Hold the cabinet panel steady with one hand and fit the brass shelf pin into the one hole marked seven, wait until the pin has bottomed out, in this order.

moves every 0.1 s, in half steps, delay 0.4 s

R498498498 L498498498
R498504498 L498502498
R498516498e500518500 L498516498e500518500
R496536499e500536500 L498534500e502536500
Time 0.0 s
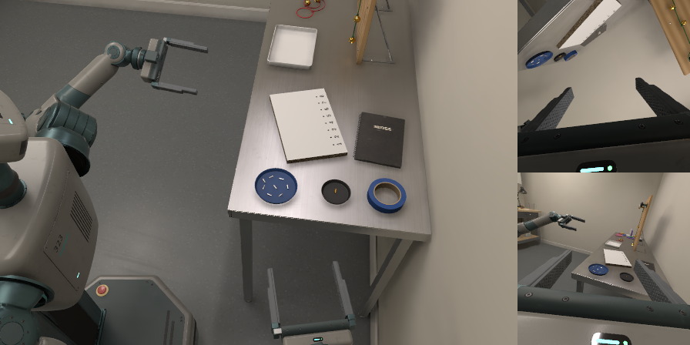C554 R526723353487507599599498513128e467764265 L456733517598507482519457588128e329765483

R498552500e498552502 L498552500e502552498
R498558500e498554502 L498556500e501556496
R498554498e498552502 L498552498e500552498
R496550497e500550500 L496548497e500550500
R498542498e502548500 L498542498e499546504
R498532498e506540501 L498532498e498540508
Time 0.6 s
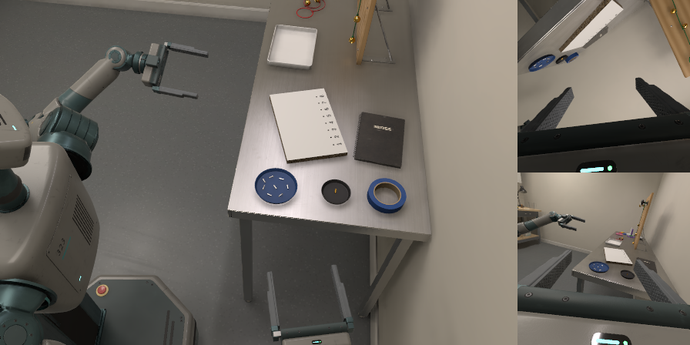C554 R526730353487507599599498513128e466771265 L456741518598507482519457588128e329773482

hold
hold
hold
hold
hold
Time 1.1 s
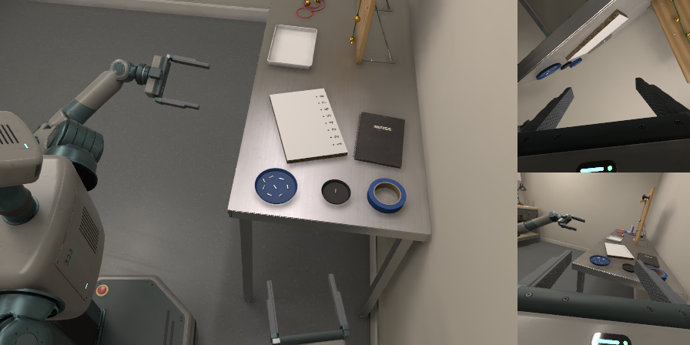C554 R526740353487507599599498513128e467781265 L456751517598507482519457588128e329782483

hold
Le515518495
Le535540489
Le552554484
Le561558484
Le567556483
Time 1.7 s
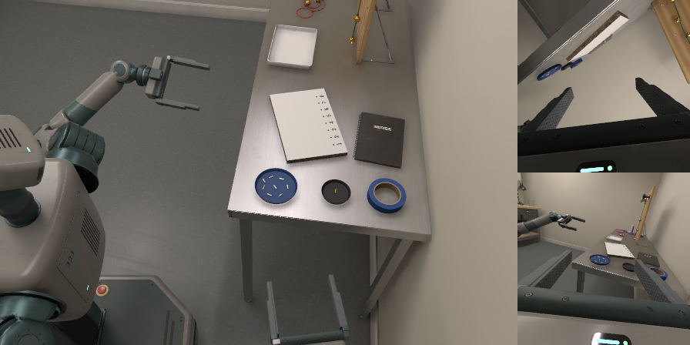C554 R526740353487507599599498513128e467781265 L456751517598507482519457588128e329783482

Le571554484
Le572550487
Le576548487
Le580544488
Le582538489
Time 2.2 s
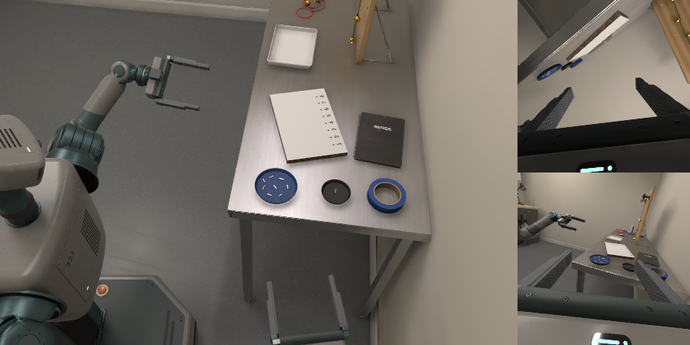C554 R526740353487507599599498513128e467781265 L456751517598507482519457588128e343795479

Le584534491
Le565524493
hold
hold
hold
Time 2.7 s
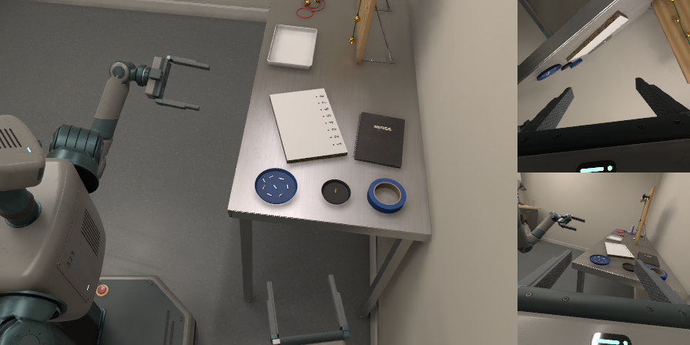C554 R526740353487507599599498513128e467781265 L456751517598507482519457588128e360805476

R498498500 L498498498502500500500
R499500504 L503498496504502499500
R502502511498500500500 L510498492514504501500
R506506520496502501500 L519496488524506501500
R513512535492504500500 L533496480541510500500
R518518549488506499500 L547496473555514499500
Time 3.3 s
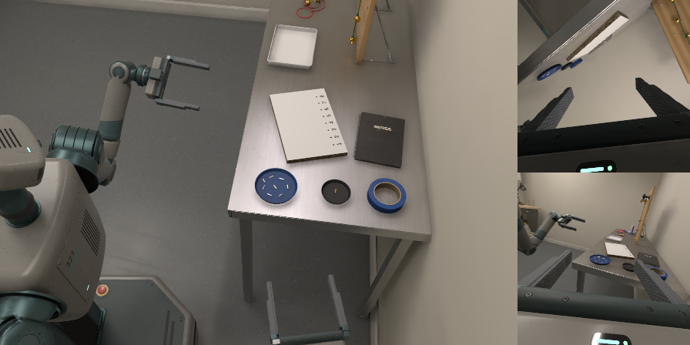C554 R526740353487507599599498513128e467781265 L456751517598507482519457588128e365806476

R525522567484506501500 L563496464574522499500e538480543
R530528580481508502500 L577494457586528498500e546472555
R536532591477508501500 L588492449597534496500e554464566
R537536598477510501500 L596492442604540493500e554454573
R538534600475510501500 L599490439606546490500e560446576
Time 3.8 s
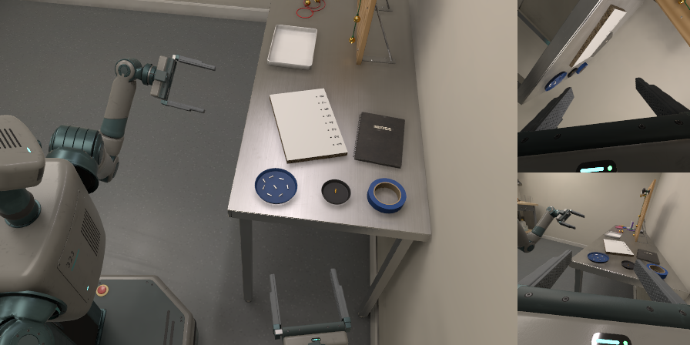C554 R529743360489513599599499511128e470779269 L463751514597513478525434571128e369804481

R538536600475512501487 L599490437605550487487e563436579
R540536600475512501500 L597492435601554484500e568430578
R540538600475512501487 L598492433599558484476e572420576
R540536600475512501500 L598492431596562481500
R538536600475512501488 L599492429592566479487
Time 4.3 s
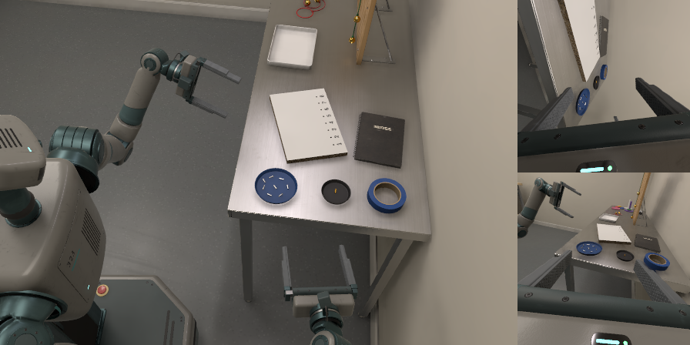C554 R538751382495529595600502505127e479773281 L485750502589531467531405496128e382794497

R538536600477512501500 L597494428589570476500
R539536598478514499487 L595496428585574473487
R538534592478512499500 L588496433577572473500e599412533
R535530585480512500500 L581498437569570474500e606432512
R532528580480512500487 L576498440561568474487e614452493
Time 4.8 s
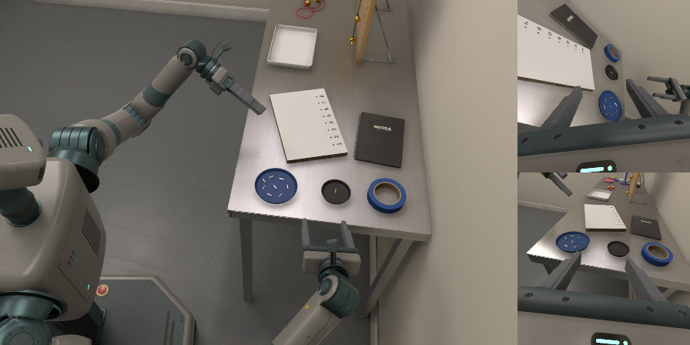C554 R547760405502547588600504496090e487764298 L508749487576549457498436423090e399773514

R531528578482512500500 L576498438559572473500e623462477
R529526578482510498487 L576498438557576471487e631472460
R528526573484510499500 L577498436556580469500
R525524567484510499487 L574500438551578470488
R521520556486508499500 L567500445543572472500
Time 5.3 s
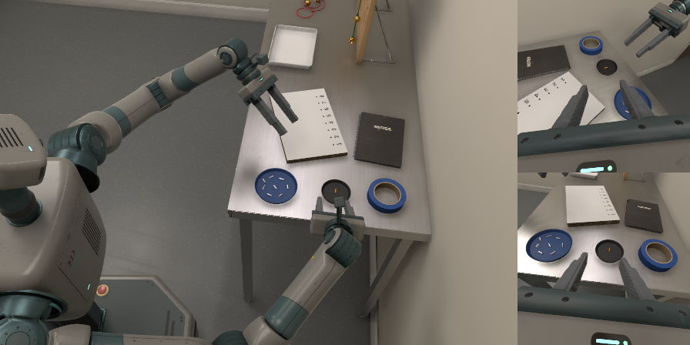C554 R555768426508561579599503487064e491753318 L527749473560563450443490418064e423758517

R518512543490508500487 L555498454534560476487
R510510529492506498500 L540498465525546481500
R507506518494504499500 L526498475517530487500
R502500511 L515498485510518492500
R499498504 L506498493505508495500
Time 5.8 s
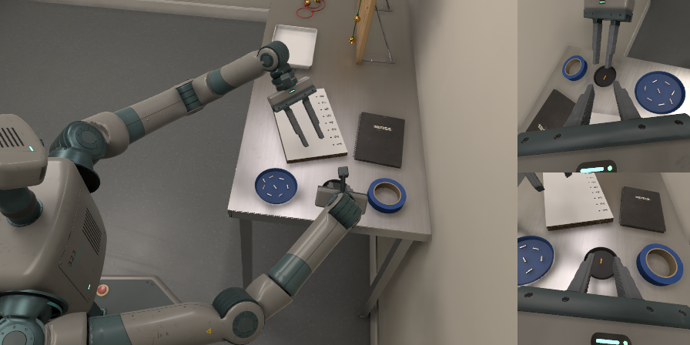C554 R561774441513570571598501481026e490741338 L544750461543572446410530468027e449751506

hold
hold
L498496498
hold
hold
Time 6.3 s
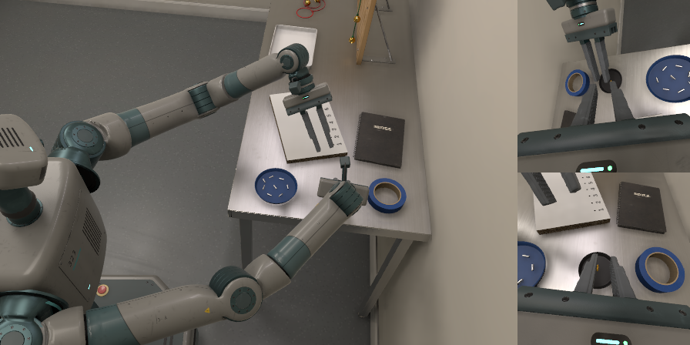C554 R563775445514572568598500479026e489737343 L549750457538574445409539489027e454749502

hold
hold
R495496495 L496496497
R493494494 L495494495
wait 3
R494504501498500500496
R493512505498498502492
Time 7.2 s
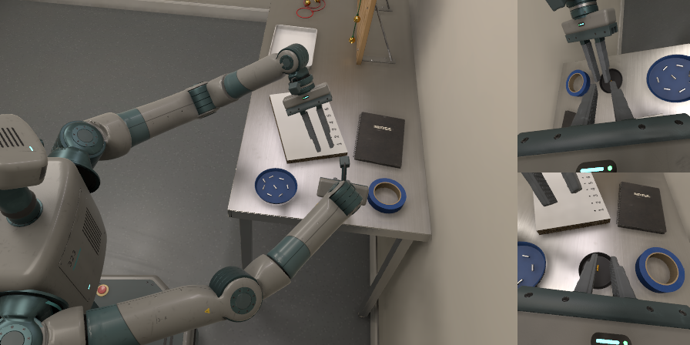C554 R563775445515572568598500479026e489738342 L549750457539574445409539489027e454749502

R490526508496496501500
R489534512494496501495
R490536510494496501500
R490532508494496501500
R493522503
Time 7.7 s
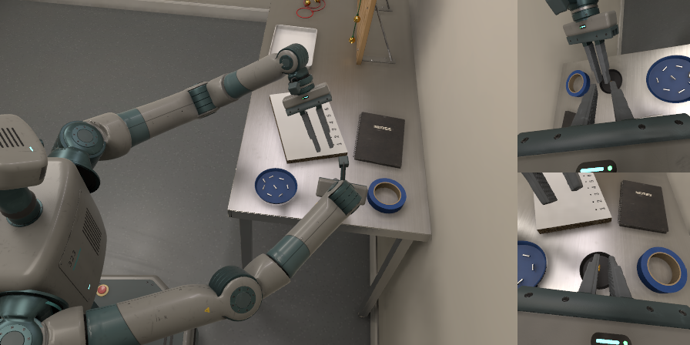C554 R562777446513573567598500480018e489737345 L549750456539574445409539489027e454749502

hold
R495502497
hold
R495498495500500500487
hold
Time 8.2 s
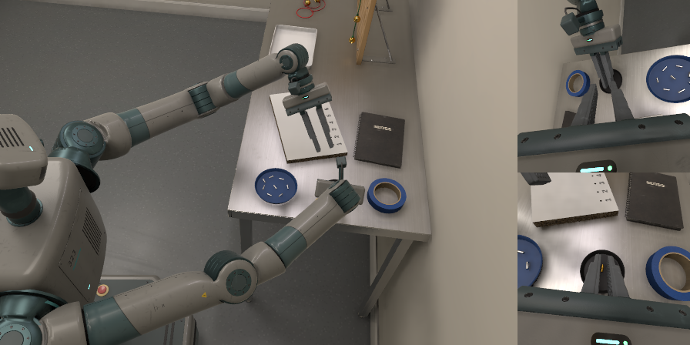C554 R561784448511576565598500483013e486734351 L549750457539574445409539489027e454749502

hold
hold
hold
hold
hold
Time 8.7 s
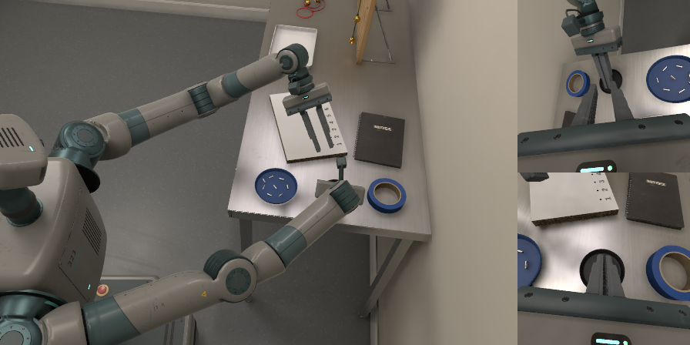C554 R561784448511576564598500483004e486734352 L549750456539574445409539489027e454749502

hold
R493496496
hold
R493498494
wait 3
R495490497
R495480495
R495460495
